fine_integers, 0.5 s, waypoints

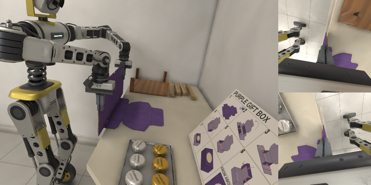R 414 -233 973, 2 1 -100, -100 0 -2, 2. L 415 254 973, 1 -1 -100, 100 0 1, 2. Base. Camera 617 -885 1311, -7 93 -35, 99 11 10
41377,-23298,97348,-22121,22054,-63,215,41476,25417,97331,22121,22115,48,216,0,0,0

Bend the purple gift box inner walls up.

43009,-23412,95846,-19332,19359,-5102,2,43167,25709,95862,19382,19356,5003,2,-15,1,3
